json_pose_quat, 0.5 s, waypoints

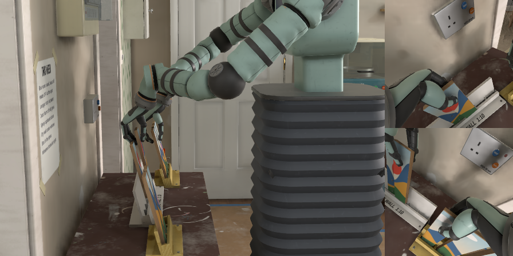R 443 -209 158, -25 24 -94, 97 -1 -26, 15, tips 13 25 104, 18 53 105, 3 52 106. L 487 -48 190, -24 -23 -94, -97 2 24, 6, tips 12 -30 104, 18 -48 105, 3 -48 105. Base. Camera 387 1573 531, -4 -98 -19, -100 4 0
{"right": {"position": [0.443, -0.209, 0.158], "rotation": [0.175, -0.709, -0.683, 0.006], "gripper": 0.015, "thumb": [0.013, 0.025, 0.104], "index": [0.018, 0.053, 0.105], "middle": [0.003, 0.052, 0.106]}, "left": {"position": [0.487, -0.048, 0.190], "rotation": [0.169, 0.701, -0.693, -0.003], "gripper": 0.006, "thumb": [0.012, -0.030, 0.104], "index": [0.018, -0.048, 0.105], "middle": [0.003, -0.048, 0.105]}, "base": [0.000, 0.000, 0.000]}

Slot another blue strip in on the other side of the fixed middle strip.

{"right": {"gripper": 0.001, "thumb": [0.013, 0.029, 0.104], "index": [0.018, 0.044, 0.105], "middle": [0.003, 0.045, 0.105]}, "left": {"position": [0.498, -0.047, 0.174], "rotation": [0.167, 0.699, -0.695, -0.002], "gripper": 0.000, "thumb": [0.012, -0.035, 0.103], "index": [0.018, -0.045, 0.104], "middle": [0.003, -0.046, 0.104]}}
